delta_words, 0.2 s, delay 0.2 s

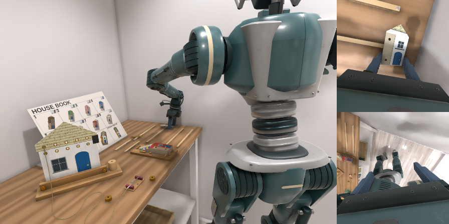R 436 -40 866, 0 100 0, 100 0 9, 110. L -3 423 1166, -21 97 11, 45 -1 89, 56. Base. Camera 438, -1 27 96, 100 5 0

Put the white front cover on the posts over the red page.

R right 0 L left 2 up 15 near 5 tipaway 0 close 10
